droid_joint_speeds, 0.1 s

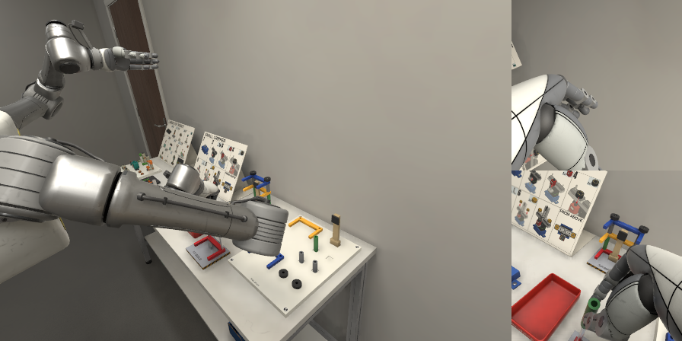R joints 47 42 -77 123 13 -74 108, 551 -24 169, 2 35 -94, 100 -7 0, 2, tips 16 37 133, 19 63 135, 7 49 68, -11 47 60. L joints 71 66 -20 131 -133 85 -31, 582 133 694, 66 -75 -11, -74 -67 12, 104, tips 9 10 133, 25 -112 135, 7 -113 135, -11 -113 131. Torso joints 898. Base. Camera 8 -705 684, 72 55 -42, 57 -81 -9

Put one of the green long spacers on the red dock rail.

[-0.18, -0.09, -0.10, -0.28, -0.25, 0.23, 0.02, 1.00, 0.010, 0.000, 0.000, 0.000, 0.000, 0.000, 0.000, 0.000, 0.000, 0.000, 0.000, 0.000, 0.00, 0.00, 0.00, 0.00, 0.00, 0.00, 0.00, 0.00, 0.000, 0.000, 0.000, 0.000, 0.000, 0.000, 0.000, 0.000, 0.000, 0.000, 0.000, 0.000, 0.000, 0.000, 0.000, 0.00]
